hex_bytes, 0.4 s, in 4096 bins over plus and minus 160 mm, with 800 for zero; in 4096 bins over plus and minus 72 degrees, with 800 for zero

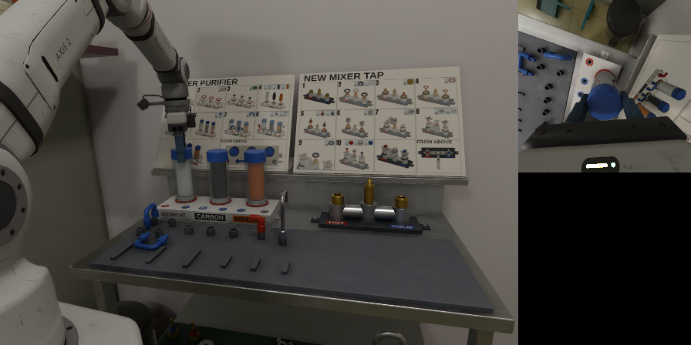R -221 184 926, 0 100 0, -15 0 99, 57. Camera 343, -1 25 97, 100 4 0

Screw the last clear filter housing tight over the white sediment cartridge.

7FF80080480280BCEA918
